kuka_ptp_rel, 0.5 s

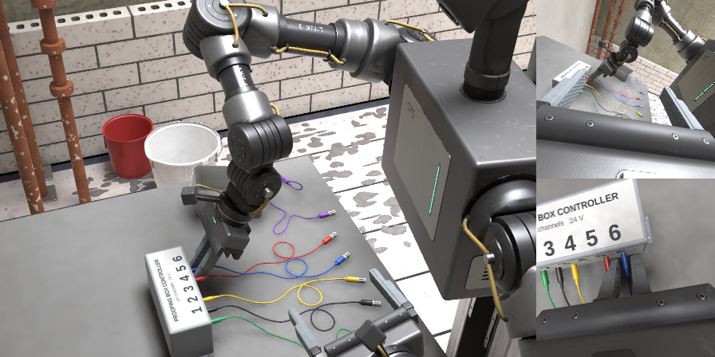R joints 108 2 -115 120 -68 -26 15, 500 -33 43, 50 10 -86, 20 -98 0, 17. L joints -4 54 42 143 -53 38 -80, 329 260 256, 26 -96 -7, -95 -27 18, 110. Torso joints 621. Camera 512 849 937, -12 -78 -62, -99 15 0

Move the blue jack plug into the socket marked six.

R: PTP_REL {A1 3.14, A2 -0.14, A3 1.79, A4 3.94, A5 -1.90, A6 2.22, A7 4.25}
L: PTP_REL {A1 -0.10, A2 -0.05, A3 0.19, A4 0.08, A5 -0.01, A6 0.07, A7 0.04}
